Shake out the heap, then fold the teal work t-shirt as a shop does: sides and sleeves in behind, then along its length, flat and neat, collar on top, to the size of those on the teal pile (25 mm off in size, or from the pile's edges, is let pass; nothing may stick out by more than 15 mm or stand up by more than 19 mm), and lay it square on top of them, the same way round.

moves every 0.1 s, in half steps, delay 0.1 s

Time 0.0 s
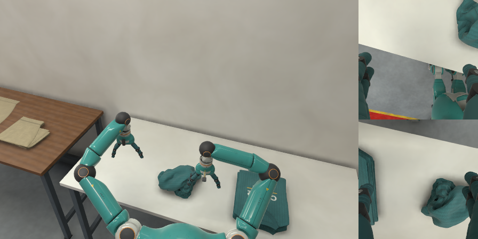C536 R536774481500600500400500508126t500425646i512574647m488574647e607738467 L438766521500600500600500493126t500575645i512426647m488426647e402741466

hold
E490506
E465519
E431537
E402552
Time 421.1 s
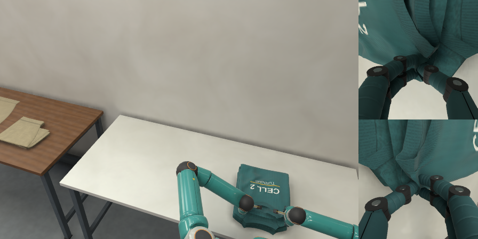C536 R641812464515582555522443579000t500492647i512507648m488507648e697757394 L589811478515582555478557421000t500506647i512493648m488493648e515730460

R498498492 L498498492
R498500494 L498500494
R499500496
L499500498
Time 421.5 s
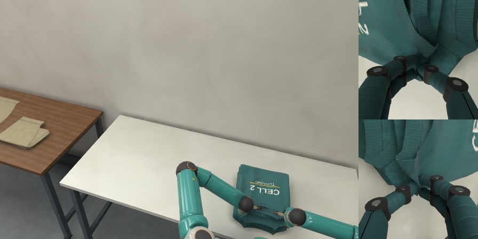C536 R641811462515582555522443579000t500492647i512507648m488507648e698757393 L589811476515582555478557421000t500506647i512493648m488493648e514730460

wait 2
R499500498 L499500498
R499500496 L499502496
R500502494 L498502492
R500504492 L497502490
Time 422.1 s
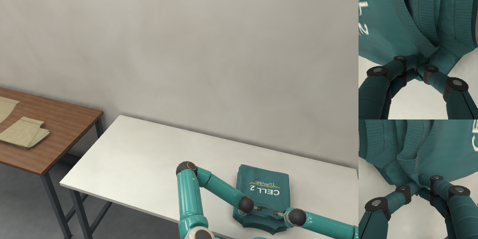C536 R641811462515582555522443579000t500492647i512507648m488507648e698757393 L589811476515582555478557421000t500506647i512493648m488493648e514730460

R498504492e502496499 L497504489
R498502492 L497504489
R498502492 L497502489
R499502490 L497502490
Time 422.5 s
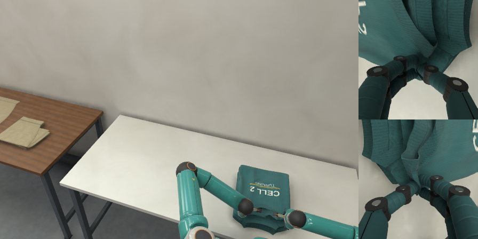C536 R640812460515582555522443579000t500492647i512507648m488507648e698757393 L588812474515582555478557421000t500506647i512493648m488493648e514731460

R499502490 L497504490
R498502492 L499504490
R498504492 L498502488
R498502492 L497502489
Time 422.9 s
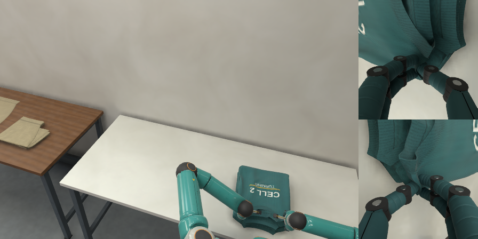C536 R640812458516582555522443579000t500493646i512508648m488508648e698757392 L587812472515582555478557421000t500506647i512493648m488493648e514731460

R498502494 L498502492
R499502496 L498502494
hold
hold
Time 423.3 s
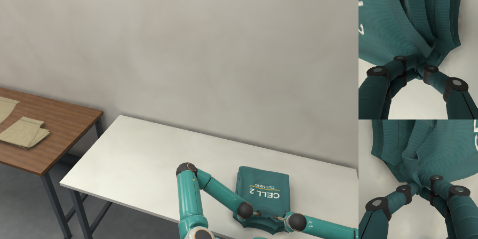C536 R640813457515582555522443579000t500493646i512508648m488508648e699758392 L587813470515582555478557421000t500506647i512493648m488493648e515732460

hold
R501502498496500501500 L499502498496500501500
R501504498492500502500 L498504499492500502500
R501504498490500503500 L498504499490500503500
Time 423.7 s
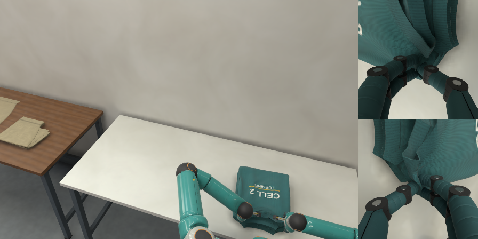C536 R640813456515583554523444580000t500493646i512508648m488508648e699758392 L587813469515583553477555420000t500506647i512493648m488493648e515732460

R501504498489500503500 L498504499489500503500
R501504498489500503500 L498504501489500503500
R501504498490500503500 L498504501490500501500
hold
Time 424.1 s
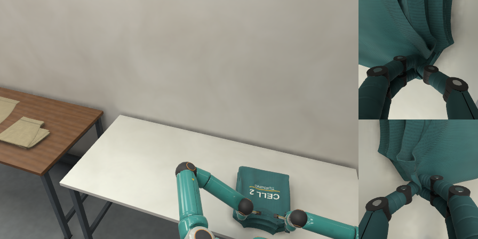C536 R640814456513587547524451584000t500493646i512507648m488508648e699757392 L586814469513587547476549416000t500506647i512493648m488493648e514731460

L498502499498500501500
hold
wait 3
R499498498496500501500t500513494i500489495m500487494 L500500500496500501500t500485492i500512494m500511495
R499498498492500502500t500504496i500497497m500495496 L499498498494500502500t500496496i500504497m500503497
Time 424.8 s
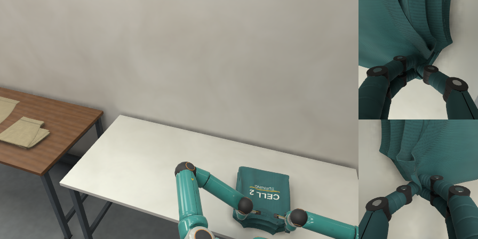C536 R640814456513588546524453585000t500493646i512508648m488508648e699757392 L586814469513588545476547415000t500505647i512493648m488493648e513730460

R499496498490500503500t500494499i500505499m500504498 L499496496490500503500t500507498i500495499m500494499
R499496496489500503500t500490499i500508499m500508498 L498496494489500503500t500511499i500492499m500491499
R498498494489500503500t500490500i500509499m500508499 L498498494489500503500t500512500i500491500m500490500
R498500492489500503500t500494500i500505500 L498500494489500503500t500507500i500494500m500494500
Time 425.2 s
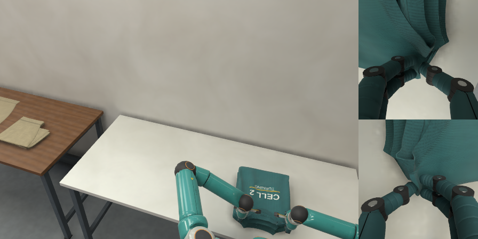C536 R640814455511591540525459588006t500488645i512511647m488511646e698755393 L586814468511591539475541412005t500511645i512489647m488489646e513729459

R498500494489498503500t500498500m500502500 L499502496487500504500t500502500m500498500
R498502494487498504500 L498502494487500504500
R498504492487500504500 L498502492489500503500
R498502492488500502500 L498502492489500503500
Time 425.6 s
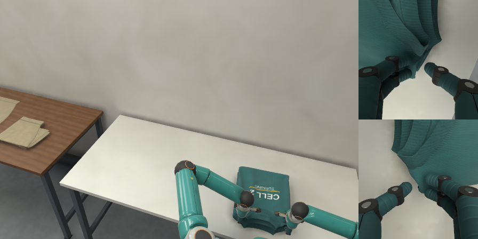C536 R639814453508595531525468591017t500482645i512516647m488516646e698755394 L585814467508595531474532409017t500517646i512484647m488484646e513728459

R497502490488500502500 L497502490487500504500
R496502487489500503500 L498502486489500503500
R494500481490500503500 L496500480492500502500i500501500
R495500476 L493498477494500502500
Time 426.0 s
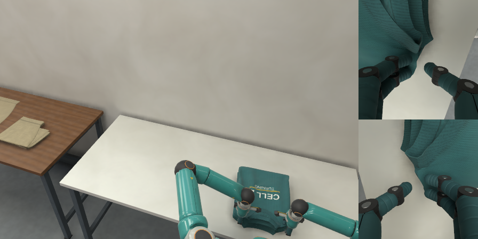C536 R639814451506597523526477594017t500482645i512517647m488516646e697754395 L585815464506597522474523406017t500517646i512483647m488484646e513728459

R493498477498500501500e505494496 L493498477
R494498479 L494498479
R497498489 L496500487
hold
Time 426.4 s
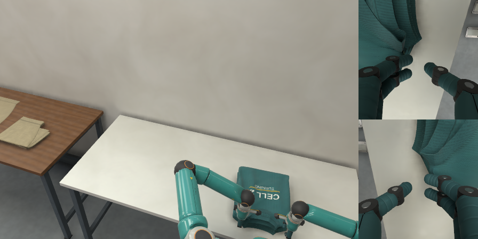C536 R637814446505598520526479594017t500482645i512517647m488516646e698754394 L583814459505598520473521406016t500517646i512484647m488484646e512728459

hold
hold
R500490500501500502500t500495500i500505500m500505500 L501490502499500498500t500504500i500495500m500496500
R498480501501500504500t500487500i500513500m500513500 L501478504499500496500t500513500i500487500m500488500e491480497
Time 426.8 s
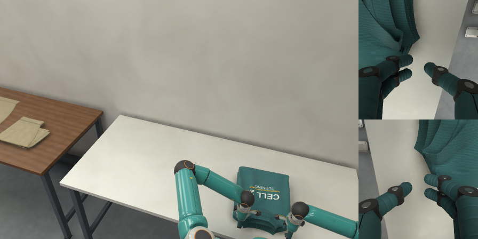C536 R637814445505598520526479594017t500482645i512517647m488516646e698754394 L583814459505598520473520406016t500517646i512484647m488484646e512728459

R497468505504502505500t500479500i500521500m500521500 L500466508500500494500t500520500i500479500m500480500
R495460506504502507500t500475500i500525500m500526500 L500460508500500492500t500525500i500475500m500475500
R496458507504500507500t500474500i500527500m500527500 L501458510500500492500t500526500i500473500m500473500
R497456509504500507500t500474500i500528500m500527500 L503456511498502492500t500528500i500472500m500472500
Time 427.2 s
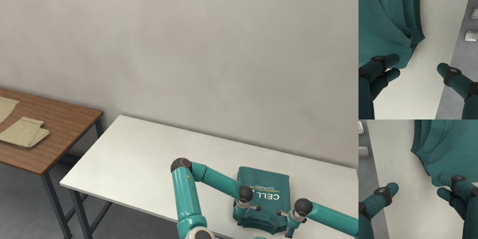C536 R636806446501597523528478593064t500458646i512540647m488540647e700751393 L583806460510598520475522406062t500541646i512461647m488461647e509723458

R497456509504500507500t500473500i500527500m500527500 L503456511498502492500t500528499i500475500m500477500
R497458509504502507500i500520500m500520500 L504456513500500492500t500521499i500483500m500483500
R497458511504502507500t500490500i500512499m500512499 L504458513500500492500i500487499m500488500
R497458511502500508500t500494499 L502458514500500492500t500505500i500492499m500491499
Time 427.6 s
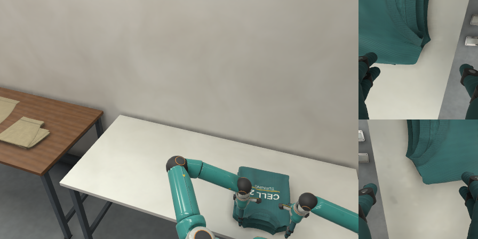C536 R636797449496597526530476592125t500429646i512572647m488571647e701747393 L584797463516597519475522406123t500572646i512432647m488433647e504719457

R497458511502500508500m500502500 L502460514498502492500
R498460513504502507500t500498500 L505460515498502492500
R496460514504502507500 L505460515498500492500m500499500
R496460514502500508500 L505458515498500492500
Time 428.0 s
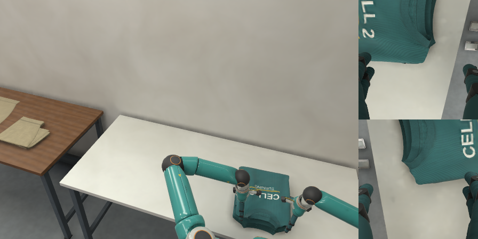C536 R635788452491595528532476592126t500424645i512574647m488574647e702743392 L585788466522596517476523406126t500575646i512426646m488426646e500716455

R498460515502500508500 L505460515498500492500
R499460517502500508500 L507462517498500492500e491482492
R498460520502500508500 L508462519498500492500
R498460520504500507500 L508460519498500492500
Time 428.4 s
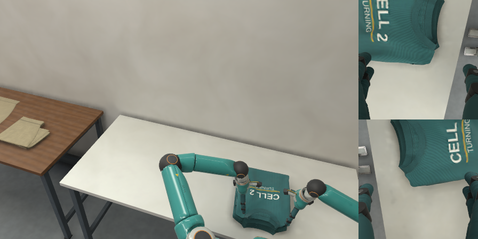C536 R634779455486594530533476591126t500424646i512574647m488574647e702740393 L587779470528595516477522405126t500575646i512426646m488426646e497713453

R498462520504500507500 L508462519498500492500
R500462521502500508500 L510462520498500492500
R499462523502500508500 L510462520498500492500
R499464525502500508500 L511462522498500492500
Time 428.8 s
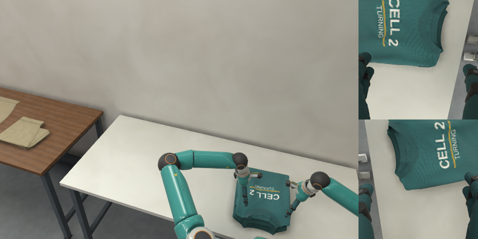C536 R634770460480593532535476591126t500424646i512574647m488574647e701737394 L589771474533593514479522405126t500575646i512426646m488426646e496711452

R499462525502500508500e496482507 L511462522498500492500
R499462525502500508500 L513462521498500492500
R501464525502500508500 L513462521498500492500
R500464527504500507500 L513464521498500492500
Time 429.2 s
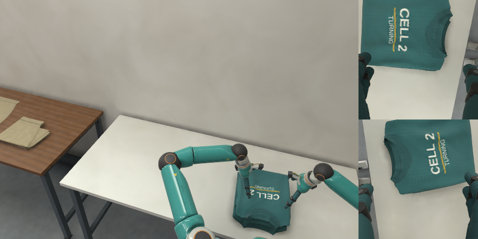C536 R633762465475591534536477590126t500424646i512574647m488574647e700734396 L592762479539591512480521404126t500575646i512426646m488426646e497710452

R500464529504500507500 L513466523498500492500
R501464531502500508500 L514466525498500492500
R501464531502500508500 L514464525498500492500
R501466531502500508500 L513466523498500494500
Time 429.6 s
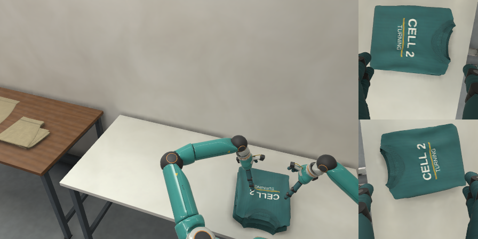C536 R633754472470589535538477590126t500424646i512574647m488574647e697732398 L595754484544589510481521404126t500575646i512426646m488426646e499709452

R501472525504500505500 L512472519498500494500
R501480518503500503500 L508480514
L504490507499500498500
R499498502
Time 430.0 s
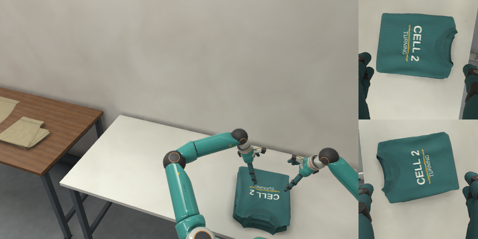C536 R634749477467587537538477589126t500424646i512574647m488574647e695730401 L597749487547588509481520404126t500575646i512426646m488426646e501709453

hold
L500502500
R500500500 Le499494496
hold
Rt500507503i500497501m500496501
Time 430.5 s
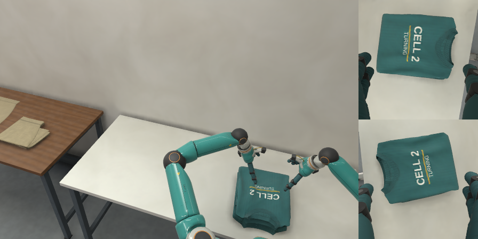C536 R633749477467587537538477589126t500424646i512574647m488574647e695730401 L597749487547588509482520404126t500575646i512426646m488426646e501708453

Rt500535510i500483506m500483506
Rt500567508i500461510m500461510
Rt500590491i500450508m500448508
Rt500584474i500455503m500453503
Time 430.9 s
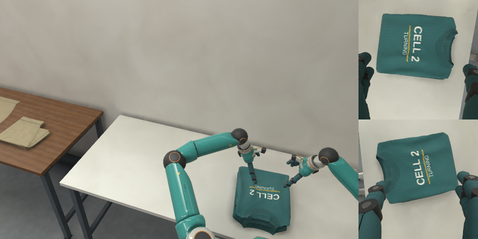C536 R633749477467587537538477589084t500457656i512558653m488558653e695730401 L597749488547588509482520404126t500575646i512426646m488426646e501708453

Ri500472500m500472500
hold
Rt500517488
Rt500514490m500488499
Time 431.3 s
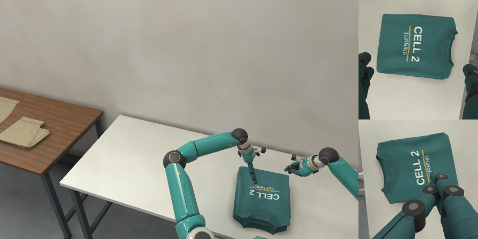C536 R633749477467587537538477589000t500524642i512526658m488526658e695730401 L597749488547588509482520404126t500575646i512426646m488426646e501708453

R504502501501496498500t500516487i500489499m500489499
R511506501505492494500t500513489
R517514501509486489500t500516486i500490499m500490499
R526520503516480483500
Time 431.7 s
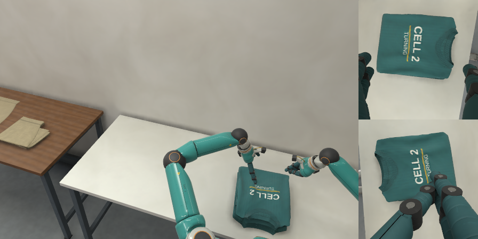C536 R635750477468587538534473590000t500523642i512526658m488526658e695730400 L597749488547588509482520404126t500575646i512426646m488426646e501708453

R530522503518478478500t500518485
R530520502518476478500t500516486
R528522502516476478500t500517484
R528522504516476478500t500516485
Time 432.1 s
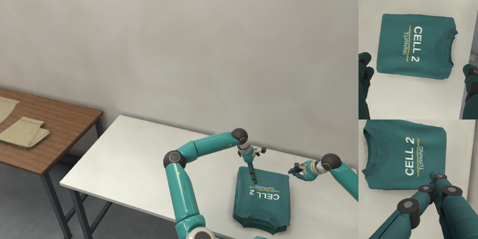C536 R641754478474586544513458590000t500523642i512526658m488526658e699732397 L597749487547588509482520404126t500575646i512426646m488426646e501708453

R526522505518476478500i500491499m500491499
R524520503518476478500t500516485
R520520504516476478500
R518520505517478480500t500516484i500492500
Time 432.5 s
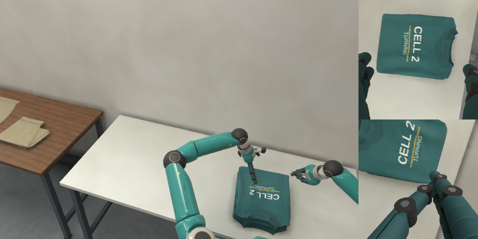C536 R647759479480583551489446583000t500522641i512525658m488525658e702734392 L597749487547588509482520404126t500575646i512426646m488426646e501708453

R514520506519476480500t500514486m500493500
R512518507518476478500t500516484
R509516508516478476500t500515486i500492499
R505516509513478475500t500515485
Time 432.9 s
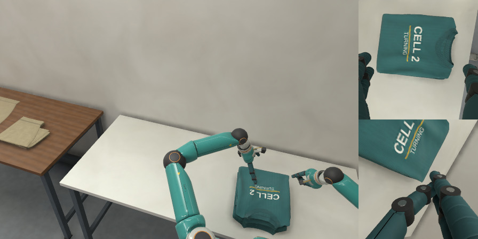C536 R650763480483579559465439572000t500522641i512526658m488526658e705737389 L597749487547588509482520404126t500575646i512426646m488426646e501708453

R503518510513480475500t500516485
R503518510513480473500t500515486
R503516510512480471500
R501514510512482471500t500515485e501496502
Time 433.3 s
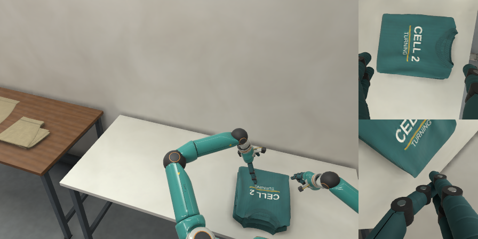C536 R651767482489576564443442558000t500522640i512525658m488526658e705738388 L597749488547588509482520404126t500575646i512426646m488426646e501708453

R501514510512482471500t500514486
R503514510512480471500
R503514510512480471500t500515486
R502516508512482471500t500514487i500494500
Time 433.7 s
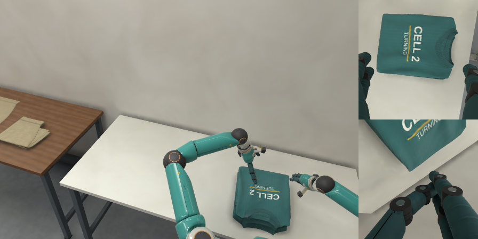C536 R652770485495571570424452544000t500521640i512524658m488525658e705738388 L597749488547588509482520404126t500575646i512426646m488426646e501708453

R502514508512482471500
R502514508512482471500t500515487i500494500m500493499
R502514508512480471500t500514488
R502516508512480471500i500492499m500495500
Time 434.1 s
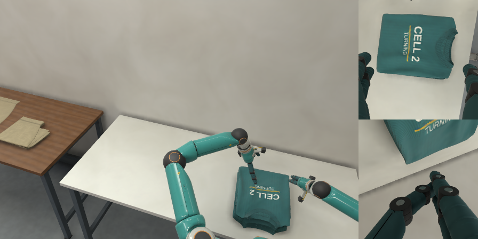C536 R652773487500565576410467528000t500521640i512526658m488524658e705739388 L597749488547588509482520404126t500575646i512426646m488426646e501708453

R504514507512482471500m500496500
R502514508512482471500t500514488i500491499m500496500
R502514508510482472500t500514488i500491499m500495500
R502514508510484470500m500493499
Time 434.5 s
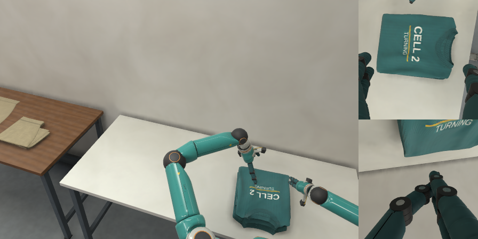C536 R653776488502558581402486512000t500520641i512525658m488525658e705740387 L597749488547588509482520404126t500575646i512426646m488426646e501708453

R500512508509486468500t500513489
R498512509507488467500m500495500
R498512509507490467500t500514488m500496500
R497512509509490466500t500513490m500497500
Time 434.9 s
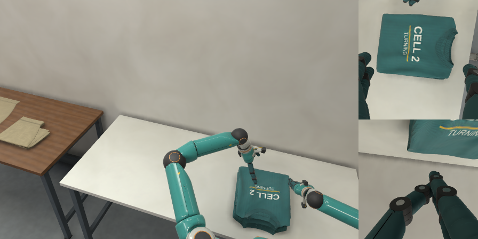C536 R653778490506552585401510501000t500520641i512524658m488524658e705742388 L597749487547588509482520404126t500575646i512426646m488426646e501708453

R496512507508490464500m500495500
R494512508506490465500t500513489m500493499
R495512510507490467500t500512489e490498516
R495510510507490467500t500511490m500495500
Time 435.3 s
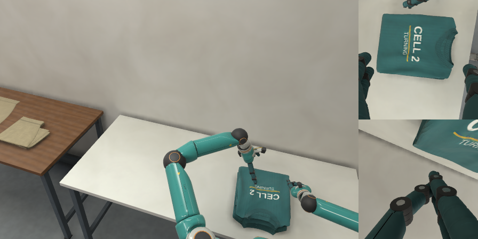C536 R652781492512545589407536495000t500520641i512524658m488524658e702743391 L597749487547588509482520404126t500575646i512426646m488426646e501708453

R492510509507490467500t500512488m500497500
R492512509507490467500
R492512509506488465500t500511490m500495500
R492512509506488465500m500493499
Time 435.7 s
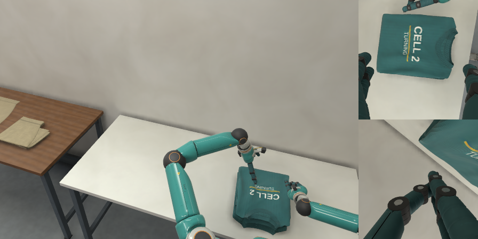C536 R651783494515537592420559490000t500519641i512523658m488524658e700744395 L597749487547588509482520404126t500575646i512426646m488426646e501708453

R492514509507490467500t500512489m500493499
R490514507509490466500m500495500
R490514507506490465500t500514488m500498500
R493514506506492465500t500514488
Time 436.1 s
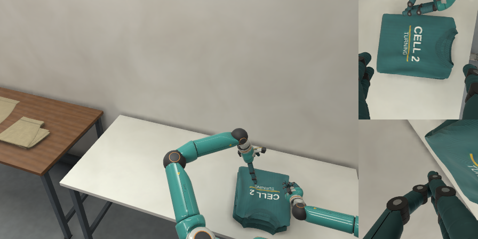C536 R649786496516527595439578488000t500518641i512522658m488522658e697745397 L597749488547588509482520404126t500575646i512426646m488426646e501708453

R492516507506494465500m500496500
R491518505504496465500t500513489m500493499
R489518505504498465500m500492499
R490518507506498465500t500514489m500492499e473506523
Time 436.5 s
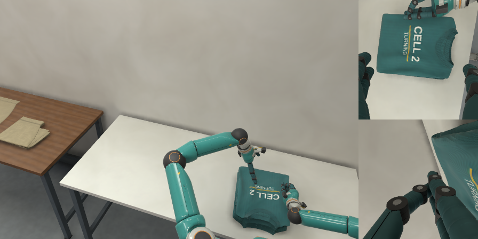C536 R647789497518519597462592489000t500518641i512522658m488522658e694747401 L597749488547588509482520404126t500575646i512426646m488426646e501708453

R487520506506498463500t500513490
R487518506504498463500t500514488
R489520505503498468500
R493514504503498476500t500517485
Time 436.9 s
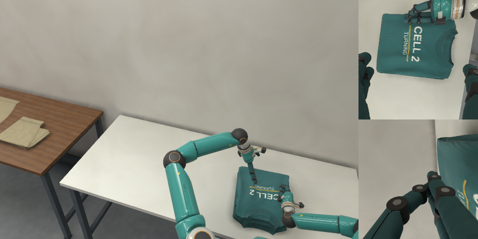C536 R644793499520510597489599492000t500518641i512522658m488522658e688749405 L597749488547588509482520404126t500575646i512426646m488426646e501708453

R494508502502498485500t500513489
hold
Rt500514488
Rt500515487
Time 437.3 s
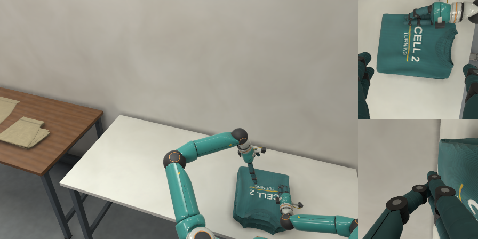C536 R643794499520507598498600493000t500518641i512522658m488522658e686751407 L597749487547588509482520404126t500575646i512426646m488426646e501708453

hold
R500504500t500513488
R500508500t500514488
R499512498t500516486
R499518496498500501500t500516486
R499522496t500518484
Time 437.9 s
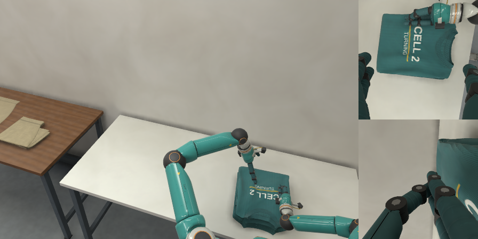C536 R643796499520507598498600493000t500517641i512521658m488521658e686752407 L597749488547588509482520404126t500575646i512426646m488426646e501708453

R499522498498500501500t500514487
R501520498t500516486
R501520496498500501500
R499520496t500514487
